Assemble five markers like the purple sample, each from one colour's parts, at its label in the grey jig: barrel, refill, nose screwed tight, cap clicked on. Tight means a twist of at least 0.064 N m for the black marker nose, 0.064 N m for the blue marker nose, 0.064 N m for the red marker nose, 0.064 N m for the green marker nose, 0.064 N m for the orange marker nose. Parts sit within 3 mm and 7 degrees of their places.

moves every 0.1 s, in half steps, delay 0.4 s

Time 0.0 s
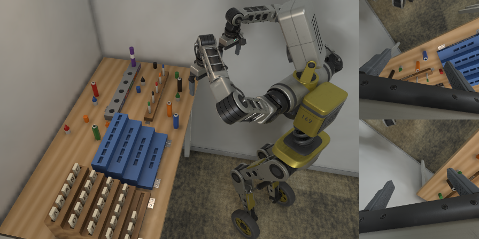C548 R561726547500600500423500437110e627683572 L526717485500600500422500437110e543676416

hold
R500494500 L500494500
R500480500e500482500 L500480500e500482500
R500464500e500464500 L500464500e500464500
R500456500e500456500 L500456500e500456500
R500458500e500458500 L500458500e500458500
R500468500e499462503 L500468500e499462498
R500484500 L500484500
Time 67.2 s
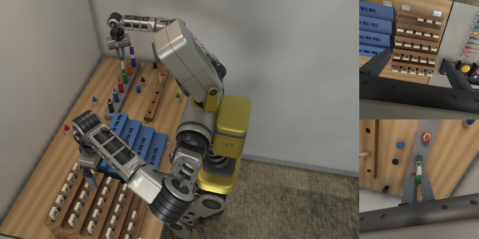C548 R427746572500600500405500468011e498694559 L442706377500600500474500404110e496665331

R500578500
R500562500
R500534500
hold
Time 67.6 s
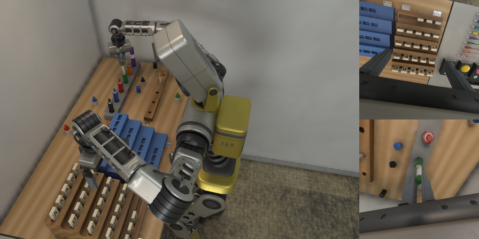C548 R427756572500600500405500468011e498698560 L442706377500600500474500404110e496665331

R501500502
hold
R500500500500500500523
hold
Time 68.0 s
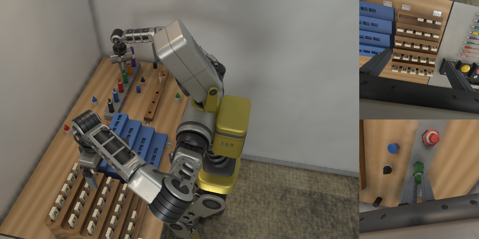C548 R427767572500600500405500468011e497703560 L442706377500600500474500404110e496665331

hold
hold
R502496499500502500500
R507480500502506499500
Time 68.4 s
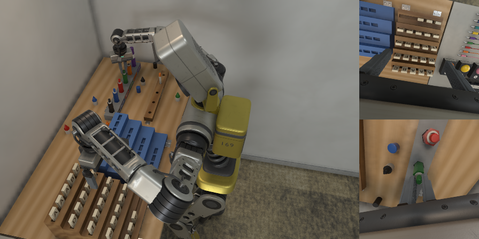C548 R427767572500600500405500468028e498703560 L442706377500600500474500404110e496665331

R519464501503514501500
R554468501505526501503e561472529
R592484499508540502500
R616502499510548501500
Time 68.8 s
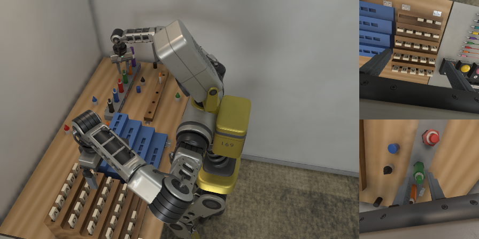C548 R427766572500600500405500469034e498703560 L442706377500600500474500404110e496665331

R625514499509552499500
R625518499508552498500
R620518499508548498500
R602514500508538498500
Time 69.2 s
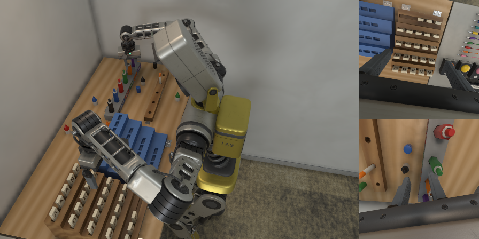C548 R441761572499600505400500492037e510699566 L442706377500600500474500404110e496665331

R579510500505528497500
R544506500503516498500
hold
R503502501499500498500
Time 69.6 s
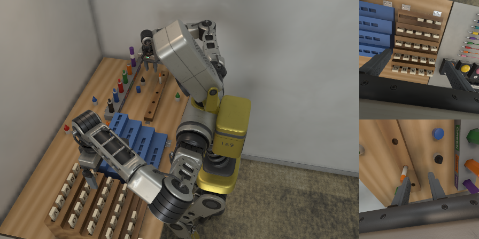C548 R467764572503599511404499528037e535703572 L442706377500600500474500404110e496665331

hold
R500500500
R500502500
R500516500
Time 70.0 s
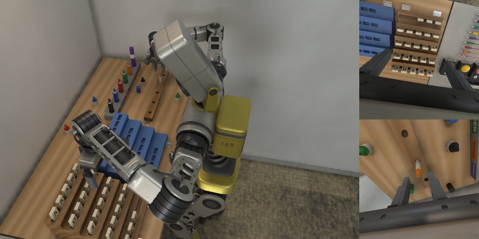C548 R475765572505599513407499537037e544707571 L442706377500600500474500404110e496665331

R502530499
R500528500
R500520500500500500471
R500510500
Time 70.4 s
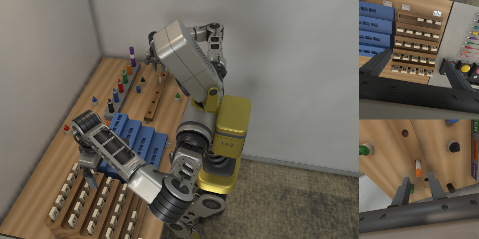C548 R475766572505599513407500537037e544707571 L442706377500600500474500404110e496665331

R500504500
hold
R500498500
R500472500500500500496
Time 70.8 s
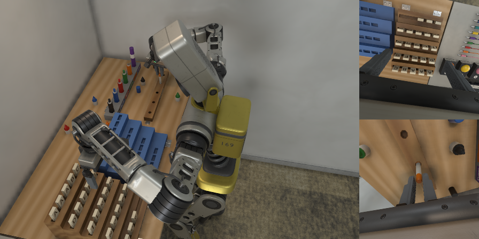C548 R475771572505599513407500537011e544707572 L442706377500600500474500404110e496665331

R498446501500498500500
R483442507500492500504
R461454516500484500500
R431458529500474500500e439464499
R407456539500468500500e418458495
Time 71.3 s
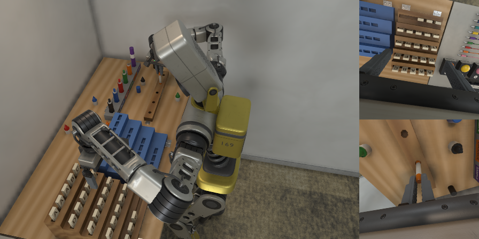C548 R475767572505599513407500537011e544707572 L442706377500600500474500404110e496665331

R396452545501466502500e405462488
R395454543500464500500e403468481
R398454544501464502500e399472474
R400460540503466501500e400476464
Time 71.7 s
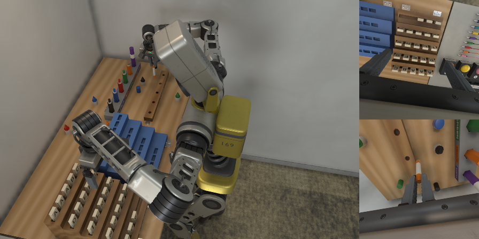C548 R465757577503599513403500523011e537703572 L442706377500600500474500404110e496665331

R414476534503474501500
R433492528501482502500
R463500517
R488502507
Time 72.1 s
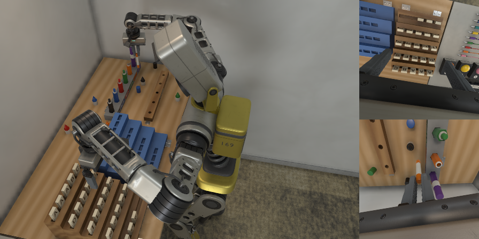C548 R442747586500599513400500497011e516695567 L442706377500600500474500404110e496665331

hold
R502502499500498500500
hold
hold
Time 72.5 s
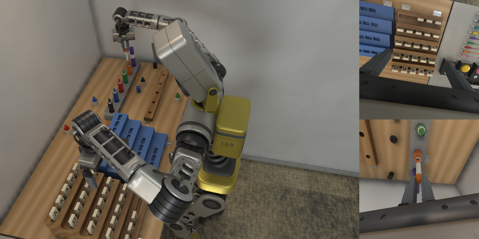C548 R430744591498599514401500486011e500694560 L442706377500600500474500404110e496665331

R501508502
R501516502
R501524502
R500534500
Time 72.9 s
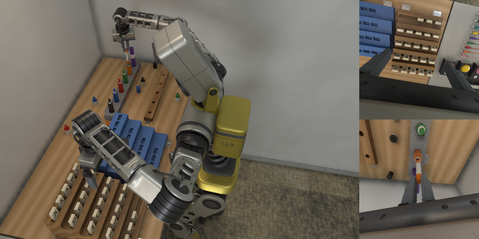C548 R431744591498599514401500485011e500694560 L442706377500600500474500404110e496665331

R502556499
R500576500
R501576502
R500562500
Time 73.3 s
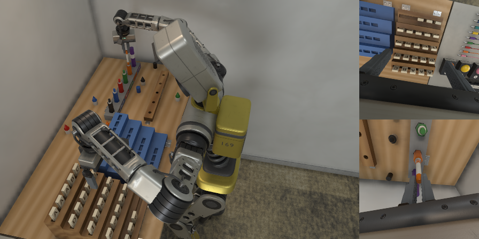C548 R431748591498599514401500485011e501695561 L442706377500600500474500404110e496665331

R500536500
hold
hold
hold
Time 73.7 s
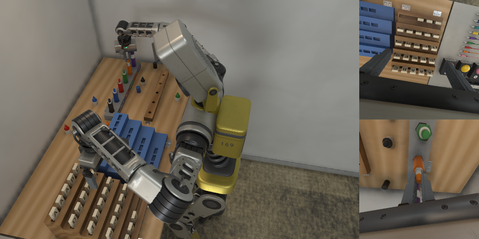C548 R431763591498599514401500485011e501701562 L442706377500600500474500404110e496665331

R500502500500500500523
hold
hold
hold
R503488498499498498500
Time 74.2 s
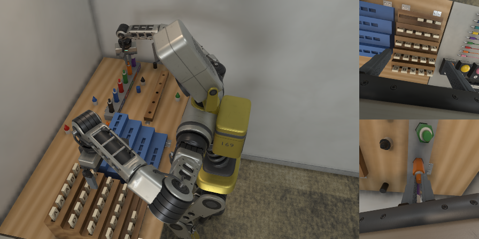C548 R431766591498599514401500485011e501703562 L442706377500600500474500404110e496665331

R508468493497494499500
R522466482496488500516
R545484469492480498500
R558520461489472497500
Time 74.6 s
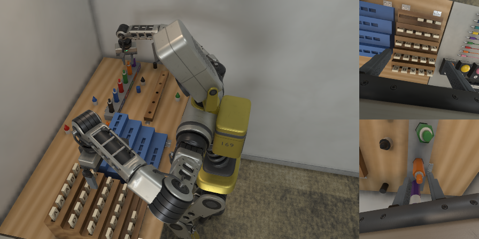C548 R431766591498599514401500485034e501703562 L442706377500600500474500404110e496665331

R564560458486466496500
R558580461487468494500
R547574465490476494500
R532548476494484497500
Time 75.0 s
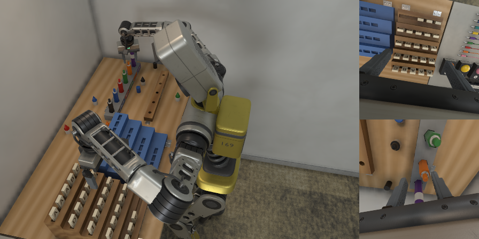C548 R436761587497599510403500476050e508701565 L442706377500600500474500404110e496665331

R515522489
R503504498
hold
hold
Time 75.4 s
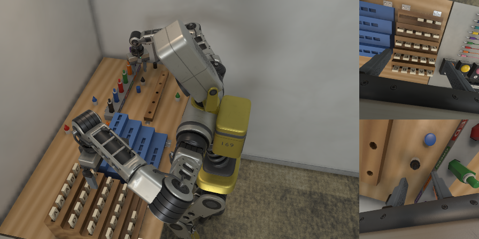C548 R448775579499600501411500455050e519706569 L442706377500600500474500404110e496665331

hold
R498536501e489504497
R498568501e482516497
R500568500e484518496
R500546500500500500460
